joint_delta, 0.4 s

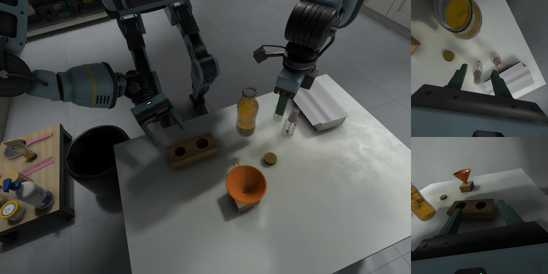R joints 91 32 -124 109 -48 -85 -61, 468 -104 63, 95 25 -21, 25 -97 0, 80. L joints 112 42 -90 99 74 -81 -85, 545 212 127, -1 0 -100, -60 80 1, 54. Torso joints 163. Base. Camera 862 -95 565, -56 14 -82, 35 93 -8

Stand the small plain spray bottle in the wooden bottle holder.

L515590469606500517157500 B500500500
